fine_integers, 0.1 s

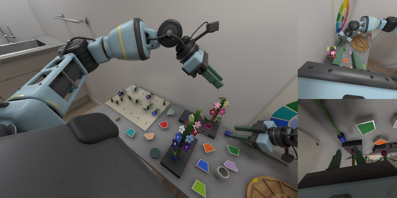R 651 -30 66, 14 67 -73, -98 0 -19, 38. L 550 115 321, 28 -78 -55, -93 -36 3, 27. Base. Head 44 42. Camera 178 59 521, 53 52 -67, 70 -71 0
65142,-3013,6626,-17982,16637,5062,3799,54999,11462,32108,19610,-13209,10199,2695,0,0,0,7745,7357

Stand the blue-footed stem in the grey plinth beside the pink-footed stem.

66421,-2572,6179,-16167,17368,5349,3799,54322,11827,32631,17980,-14391,9938,2694,-6,12,0,7742,7356
